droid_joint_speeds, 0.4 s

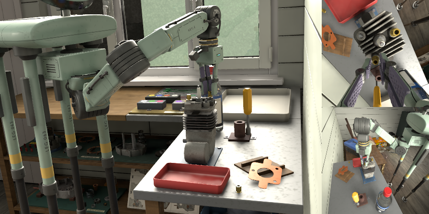R joints 22 116 -69 104 121 -102 9, 560 262 235, 0 0 -100, -99 15 0, 20. Torso joints 614. Base. Camera 1313 -813 536, -65 71 -26, 75 66 -8

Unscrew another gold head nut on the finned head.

[0.01, 0.00, -0.01, -0.01, -0.01, 0.01, 2.06, 0.84, 0.002, 0.000, 0.000, 0.000]
